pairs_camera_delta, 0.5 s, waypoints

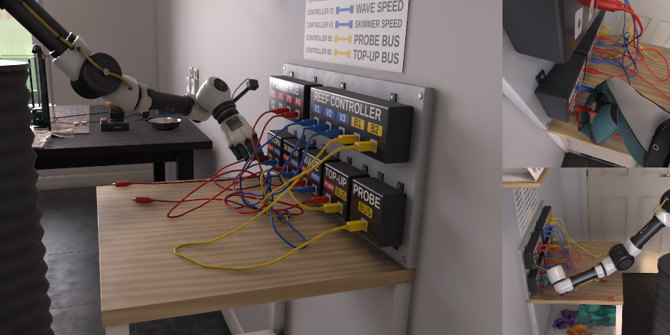R 26 -15 1311, 45 83 34, 23 26 -94, 1, tips 17 34 106, 19 56 108, 7 45 63, -10 43 56, -22 42 51. Base. Camera 373, 1 -97 -26

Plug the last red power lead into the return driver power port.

position x=+6 y=-3 z=+2 rotation rx=+0.1 ry=-0.1 rz=-0.1 grip=-1 thumb thumb_x=+4 thumb_y=+24 thumb_z=-16 index index_x=+5 index_y=-23 index_z=-18 middle middle_x=+0 middle_y=+0 middle_z=+0 ring ring_x=+0 ring_y=-1 ring_z=+0 little little_x=+0 little_y=+0 little_z=+0 | base forward=+0 left=+0 turn_left=+0.0
